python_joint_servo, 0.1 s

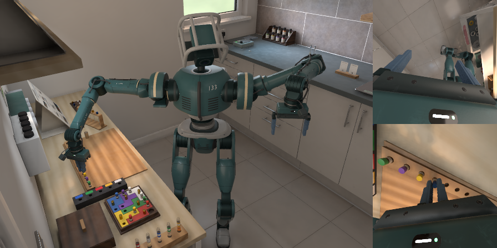R joints 55 97 -85 89 -85 60 2, 293 -598 53, 0 0 -100, -18 -98 0, 12. L joints -1 116 17 113 120 -93 28, 345 380 355, 0 0 -100, 0 -100 0, 110. Torso joints 381. Base. Camera 1408 141 1013, -85 -14 -51, -14 99 -4
right.servo_j([0.967, 1.691, -1.487, 1.561, -1.489, 1.054, 0.033])
right.gripper.move(0.012)
left.servo_j([-0.022, 2.026, 0.297, 1.969, 2.094, -1.623, 0.487])
left.gripper.move(0.110)
torso.move(0.381)
base.move(0.000, 0.000, 0.000)

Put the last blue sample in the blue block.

right.servo_j([0.986, 1.724, -1.444, 1.594, -1.490, 1.115, 0.039])
right.gripper.move(0.008)
